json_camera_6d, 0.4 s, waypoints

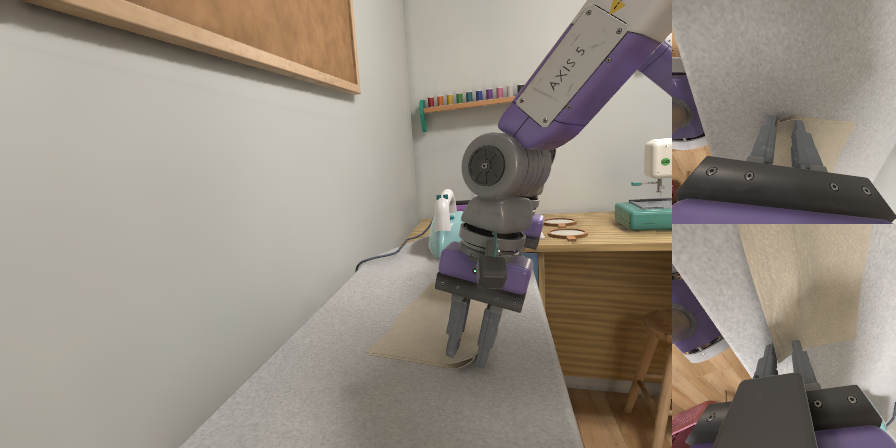R 288 97 745, -9 96 28, -87 -21 45, 24. L 161 151 513, -9 96 27, -87 -21 44, 24. Camera 1154, -10 -98 -17
{"right": {"position": [0.288, 0.097, 0.745], "rotation": [-0.488, 0.202, -0.849, -0.868, -0.210, 0.449], "gripper": 0.024}, "left": {"position": [0.161, 0.151, 0.513], "rotation": [-0.482, 0.194, -0.855, -0.871, -0.211, 0.443], "gripper": 0.024}}

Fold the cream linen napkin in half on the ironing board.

{"right": {"position": [0.306, 0.099, 0.734], "rotation": [-0.488, 0.200, -0.849, -0.867, -0.001, 0.498], "gripper": 0.024}, "left": {"position": [0.179, 0.152, 0.503], "rotation": [-0.482, 0.195, -0.855, -0.871, -0.002, 0.491], "gripper": 0.024}}
